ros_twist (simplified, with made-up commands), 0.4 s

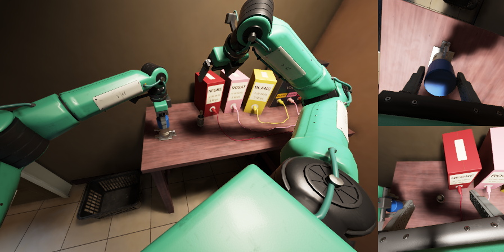R 468 -401 284, 59 -12 -80, -20 -98 0, 110. L 549 -193 95, 0 0 -100, 96 -27 0, 62. Head -34 43. Camera 123 -49 474, 60 -41 -69, -56 -83 0

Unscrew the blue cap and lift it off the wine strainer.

right_twist: {linear: {x: 0.000, y: 0.000, z: 0.000}, angular: {x: 0.00, y: 0.00, z: 0.00}}
right_gripper: {position: 0.110}
left_twist: {linear: {x: 0.000, y: 0.000, z: -0.005}, angular: {x: -0.02, y: 0.01, z: -1.99}}
left_gripper: {position: 0.062}
head: {pan: 0.00, tilt: 0.00}
